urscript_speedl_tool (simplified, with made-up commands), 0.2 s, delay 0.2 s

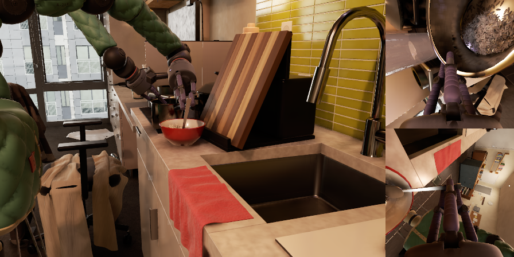R -19 144 884, 12 52 -85, 60 -72 -35, 19. L -120 200 1236, 61 68 40, -12 58 -81, 14. Camera 1205, 0 24 97, 100 0 0

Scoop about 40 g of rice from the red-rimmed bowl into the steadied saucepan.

right: speedl(in_tool([0.034, -0.050, 0.037, 0.58, 0.37, -0.10]), a=5)
right: rq_move(254)
left: speedl(in_tool([0.000, 0.000, 0.000, 0.00, 0.00, 0.00]), a=5)
left: rq_move(236)
